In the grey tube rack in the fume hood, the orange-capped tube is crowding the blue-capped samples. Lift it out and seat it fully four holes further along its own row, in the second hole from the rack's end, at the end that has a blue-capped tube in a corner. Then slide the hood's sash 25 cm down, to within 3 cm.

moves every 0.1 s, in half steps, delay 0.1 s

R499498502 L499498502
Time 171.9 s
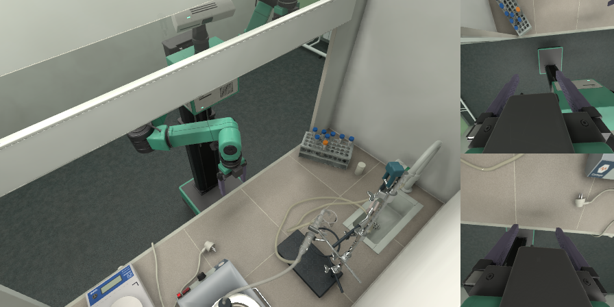C549 R491710399500600500422500438080e419659417 L539630497500600500422500437080e532606561

R499502502 L499504502
R499514502e503516499 L498516503e501516498
R499532502e502534501 L498532503e499534497
R499544502e500546500 L499544502e501544498
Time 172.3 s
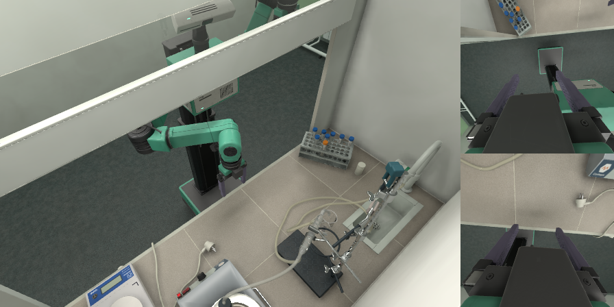C549 R491713399500600500422500438080e419660417 L539633497500600500422500437080e532608562

R499552502e500548500 L499552502e503546502
R499550502e500546500 L499550502e503544502
R499542502e500542500 L498542503e500542500
R499538502e500542500 L498538503e499540497
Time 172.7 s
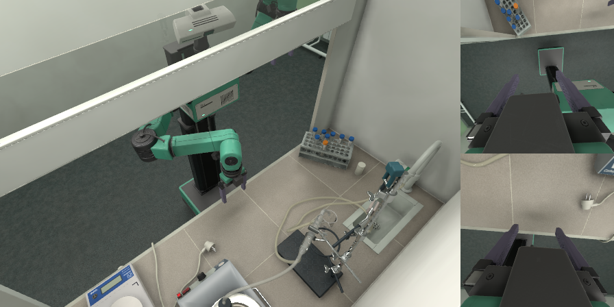C549 R491723399500600500422500438080e419670417 L539644497500600500422500437080e532617562

R498538503e502542501 L498538503e499540497
R499538502e502540501 L499538502e499540497
R499536502e503540499 L499536502e500540496
R499528502e503538499 L499528502e498538492
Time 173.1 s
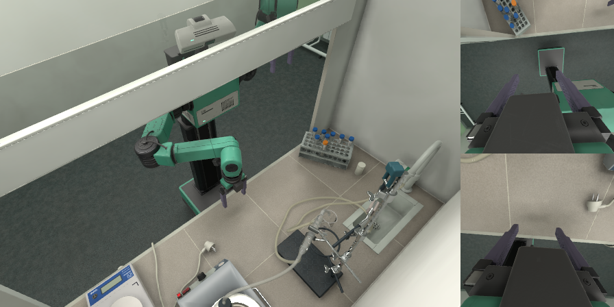C549 R491732399500600500422500438080e419679417 L539652497500600500422500437080e532626562

R499514502e503522499 L499514502e497522494
hold
hold
hold
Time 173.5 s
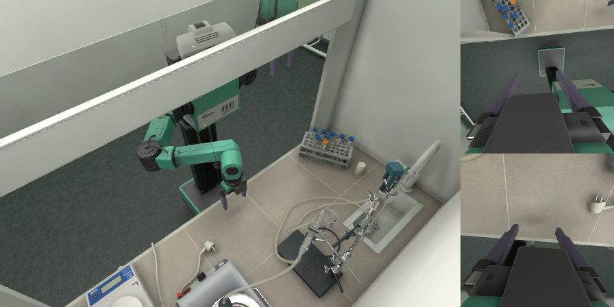C549 R491735399500600500422500438080e419683417 L539655497500600500422500437080e532631561

hold
L517520491494496494490e522516506
L537542480488490488480e534526513
L553560469484482484500e530526516
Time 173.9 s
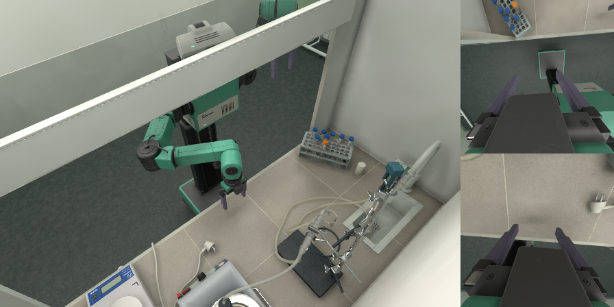C549 R491735399500600500422500438080e419683417 L542658496503600497423500436080e533632562

L562570458482478480471e524522514
L562576450481476477500
L559576447482476475490
L556576447482474475500
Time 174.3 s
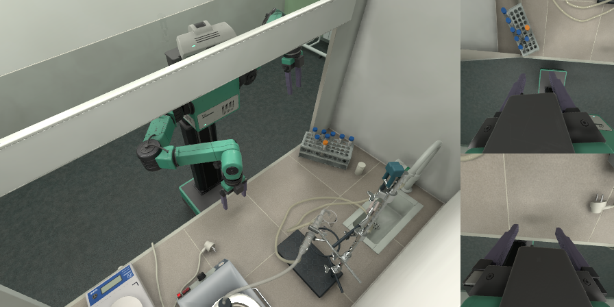C549 R491735399500600500422500438080e419683417 L555674486518597487435502424040e539637565

R497498501 L553576450482474475492
L551580456484474476500e518506481
L550580462485472477500e527510474
L549582468485472477500e529512466
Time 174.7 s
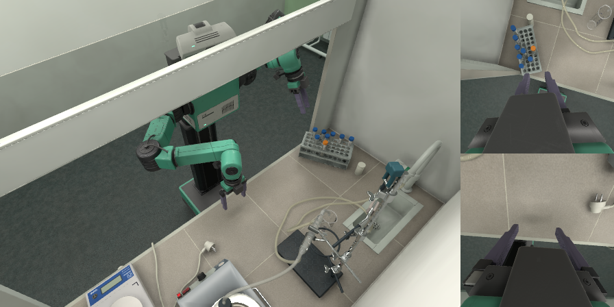C549 R491735399500600500422500438080e419683417 L566690475538591482452503413032e541638562

L548582473486472476500e532514458
L548580477488470477500e538522451
L544576480490472478500e544534445
L536562486491478481500e540536452
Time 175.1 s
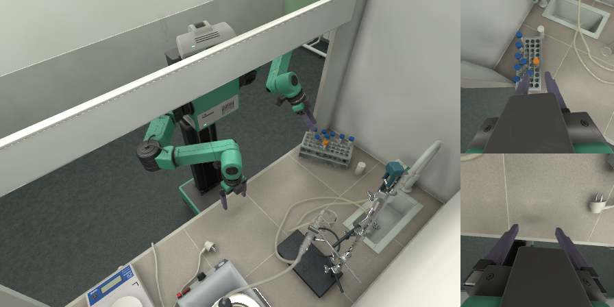C549 R491735399500600500422500438080e419683417 L577708470555582485472502404032e548641553

L526544492493484484500e528530463
L513522498496490491500e515516479
L503506502
hold
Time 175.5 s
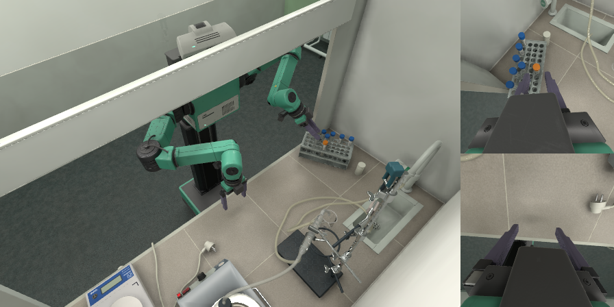C549 R491735398500600500422500438080e419683417 L582716468564576489482500402032e554647545

hold
hold
hold
hold
L498498503
